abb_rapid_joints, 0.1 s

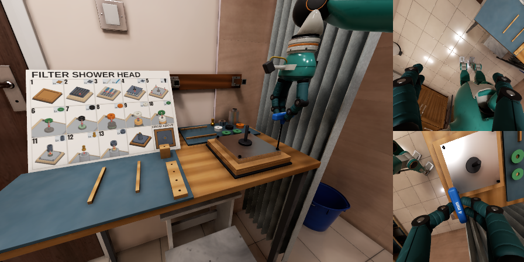R joints -38 72 56 124 89 -99 58, 209 -519 151, 2 1 -100, 69 -73 0, 11, tips 0 -14 145, 12 11 146, -12 17 146. L joints 123 76 -68 115 -54 104 -17, 341 184 389, 0 0 -100, 0 -100 0, 126, tips 0 75 145, 12 -74 147, -12 -74 147. Torso joints 466. Base. Head -52 22. Camera 165 -73 252, 58 -73 -37, -78 -62 0
T_ROB_R: MoveAbsJ [-37.6,71.9,55.7,124.3,89.2,-98.7,57.6], vmax, fine, tool0;
T_ROB_R: g_MoveTo 10.9;
T_ROB_R: Set_thumb [0.0,-13.7,145.1];
T_ROB_R: Set_index [11.5,11.5,145.9];
T_ROB_R: Set_middle [-11.5,17.2,146.2];
T_ROB_L: MoveAbsJ [122.8,75.6,-67.6,114.8,-53.9,104.0,-17.2], vmax, fine, tool0;
T_ROB_L: g_MoveTo 126.1;
T_ROB_L: Set_thumb [0.0,75.1,145.4];
T_ROB_L: Set_index [11.5,-74.0,146.6];
T_ROB_L: Set_middle [-11.5,-74.0,146.6];
Set_torso [466.0];
Set_base [0.0,0.0,0.0];
Set_head [-51.6,21.9];

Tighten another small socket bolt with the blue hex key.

T_ROB_R: MoveAbsJ [-37.6,71.9,55.7,124.3,89.2,-98.6,56.1], vmax, fine, tool0;
T_ROB_R: g_MoveTo 0.0;
T_ROB_R: Set_thumb [0.0,5.7,136.1];
T_ROB_R: Set_index [11.5,0.5,141.2];
T_ROB_R: Set_middle [-11.5,-5.7,135.9];
Set_base [0.1,0.0,0.0];
